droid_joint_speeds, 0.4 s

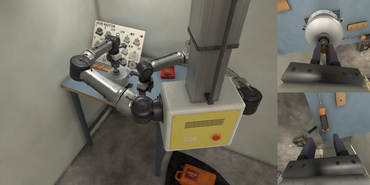R joints 91 -12 -93 95 91 -87 -126, 333 195 949, 0 0 -100, 80 -60 0, 52. L joints 110 52 -115 89 102 -81 159, 567 361 988, 0 0 -100, -81 -58 0, 18. Torso joints 273. Base. Camera -666 279 1922, 72 -3 -69, -9 -100 -4

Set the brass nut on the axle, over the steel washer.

[0.00, 0.00, 0.00, 0.00, 0.00, 0.00, 0.00, 0.45, -0.05, 0.00, 0.00, 0.01, -0.03, 0.04, 0.01, 1.00, 0.000, 0.000, 0.000, 0.000]
